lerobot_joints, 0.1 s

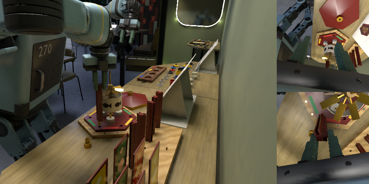R joints 115 36 -104 127 96 -77 -35, 332 -115 206, -3 4 -100, 83 55 -1, 21. L joints 128 78 -103 110 -57 93 -74, 357 353 320, -13 -40 -91, 95 -32 1, 50. Torso joints 496. Base. Camera 533 -796 468, -7 93 -37, 99 9 4
{"right_j1.pos": 114.9, "right_j2.pos": 36.1, "right_j3.pos": -103.7, "right_j4.pos": 126.7, "right_j5.pos": 96.0, "right_j6.pos": -76.8, "right_j7.pos": -34.9, "right_grip.pos": 19, "left_j1.pos": 128.3, "left_j2.pos": 78.4, "left_j3.pos": -102.9, "left_j4.pos": 110.3, "left_j5.pos": -56.9, "left_j6.pos": 92.7, "left_j7.pos": -74.3, "left_grip.pos": 46, "t1.pos": 495.7, "forward.pos": 0.0, "left.pos": 0.0, "turn_left.pos": 0.0}

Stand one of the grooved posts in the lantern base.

{"right_j1.pos": 114.9, "right_j2.pos": 36.0, "right_j3.pos": -103.8, "right_j4.pos": 126.8, "right_j5.pos": 95.9, "right_j6.pos": -76.8, "right_j7.pos": -34.5, "right_grip.pos": 0, "left_j1.pos": 128.3, "left_j2.pos": 78.4, "left_j3.pos": -102.9, "left_j4.pos": 110.3, "left_j5.pos": -56.9, "left_j6.pos": 92.7, "left_j7.pos": -74.3, "left_grip.pos": 46, "t1.pos": 495.8, "forward.pos": 0.1, "left.pos": 0.0, "turn_left.pos": 0.0}
